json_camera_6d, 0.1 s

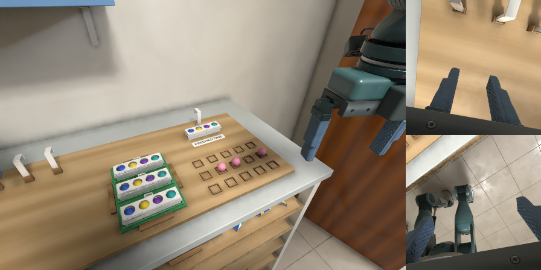R 222 21 304, 0 81 58, 99 -7 10, 110. L -483 93 427, -3 78 62, 89 -26 37, 38. Base. Camera 450, 0 -81 -58
{"right": {"position": [0.222, 0.021, 0.304], "rotation": [-0.119, -0.580, 0.806, 0.993, -0.069, 0.096], "gripper": 0.110}, "left": {"position": [-0.483, 0.093, 0.427], "rotation": [-0.454, -0.567, 0.687, 0.890, -0.260, 0.374], "gripper": 0.038}, "base": [0.000, 0.000, 0.000]}

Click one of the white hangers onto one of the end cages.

{"right": {"position": [0.222, 0.021, 0.304], "rotation": [-0.118, -0.580, 0.806, 0.993, -0.069, 0.097], "gripper": 0.110}, "left": {"position": [-0.483, 0.090, 0.431], "rotation": [-0.454, -0.567, 0.687, 0.890, -0.259, 0.374], "gripper": 0.038}, "base": [0.000, 0.000, 0.000]}
